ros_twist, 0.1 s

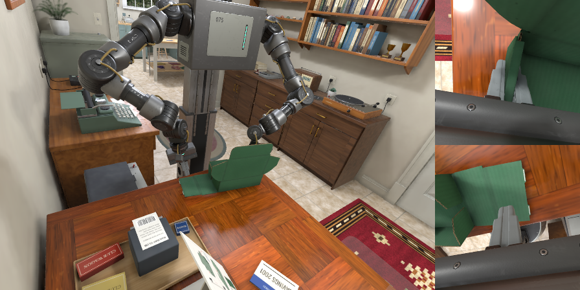R 372 -272 85, 10 23 -97, -13 -96 -24, 0. L 449 58 29, 48 -6 -88, -14 -99 0, 9. Base. Camera 1027 -567 668, -72 47 -52, 48 87 13

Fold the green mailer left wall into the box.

right_twist: {linear: {x: 0.000, y: 0.000, z: 0.000}, angular: {x: 0.00, y: 0.00, z: 0.00}}
right_gripper: {position: 0.000}
left_twist: {linear: {x: -0.004, y: -0.010, z: -0.014}, angular: {x: -0.03, y: -0.24, z: 0.00}}
left_gripper: {position: 0.008}
cmd_vel: {linear: {x: 0.000, y: 0.000}, angular: {z: 0.00}}
